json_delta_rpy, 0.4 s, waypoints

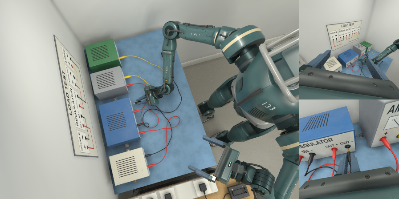R 527 -293 57, 80 -16 -57, -18 -98 2, 11. L 425 100 495, 58 -75 -30, -81 -56 -18, 110. Base. Camera 560 69 1291, -7 -27 -96, -90 43 -5

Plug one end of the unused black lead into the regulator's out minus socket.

{"right": {"position": {"x": 13.3, "y": -2.7, "z": 0.5}, "grip": 0.00}, "base": {"forward": -0.1, "left": 0.0, "turn_left": 0.0}}
